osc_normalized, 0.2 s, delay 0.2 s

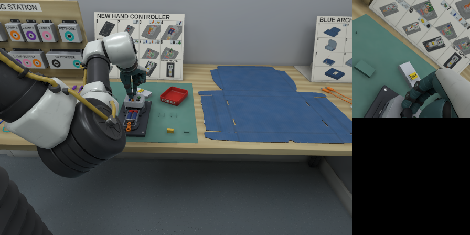R 444 -403 78, 0 0 -100, 99 -16 0, 11, tips 15 31 124, 23 57 125, 6 57 125, -10 40 60, -21 40 54. Base. Camera -224 -463 458, 79 -12 -60, -14 -99 1

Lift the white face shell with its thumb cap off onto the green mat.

[-0.001, 0.000, 0.004, 0.000, 0.000, 0.000, 1.00, 0.000, 0.000, 0.000, 0.000, 0.000, 0.000, 0.000, 0.000, 0.000, 0.000, 0.000, 0.000, 0.000, 0.000, 0.000, 0.000, 0.000, 0.000]
